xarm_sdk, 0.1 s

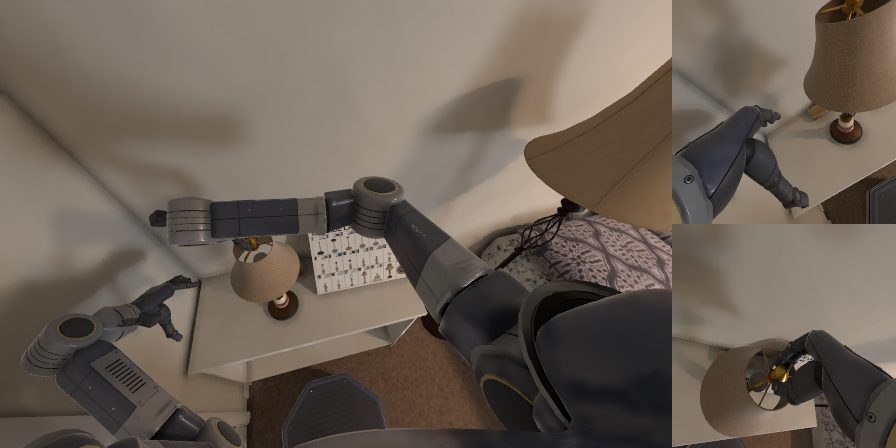R 484 119 466, 0 0 -100, 93 -36 0, 19, tips 15 26 124, 24 61 126, 7 61 126, -10 42 56, -22 42 51. L 393 316 343, -2 -21 -98, -100 9 0, 96, tips 15 22 117, 21 -115 120, 4 -117 119, -12 -117 115, -28 -113 96. Base. Camera 109 -16 936, 62 -15 -77, -23 -97 0
right.set_servo_cartesian([484.2, 119.1, 466.0, -180.0, 0.3, 69.2])
right.set_gripper_position(170)
right.move_thumb(14.7, 26.5, 124.2)
right.move_index(24.0, 60.7, 125.6)
right.move_middle(6.6, 60.7, 125.5)
right.move_ring(-9.9, 42.3, 56.1)
right.move_little(-21.8, 41.6, 51.0)
left.set_servo_cartesian([393.5, 315.9, 343.1, -179.9, -12.2, -95.2])
left.set_gripper_position(850)
left.move_thumb(15.3, 21.8, 117.1)
left.move_index(20.7, -115.4, 119.9)
left.move_middle(3.9, -116.5, 119.4)
left.move_ring(-12.4, -116.8, 115.4)
left.move_little(-28.1, -112.5, 96.4)
base.move(0.0, 0.0, 0.0)

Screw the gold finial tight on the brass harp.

right.set_servo_cartesian([484.2, 119.0, 465.9, -179.9, 0.3, 69.2])
right.set_gripper_position(154)
right.move_thumb(14.7, 25.5, 124.2)
right.move_index(24.0, 61.7, 125.6)
right.move_middle(6.6, 61.7, 125.5)
right.move_ring(-9.9, 41.3, 56.1)
right.move_little(-21.1, 40.8, 51.6)
left.set_servo_cartesian([393.5, 315.9, 343.2, -179.9, -12.2, -95.2])
left.move_thumb(15.3, 22.0, 117.0)
left.move_index(21.2, -118.3, 117.5)
left.move_ring(-12.3, -116.4, 115.3)
left.move_little(-28.5, -113.4, 95.0)
base.move(0.2, -0.1, 0.0)
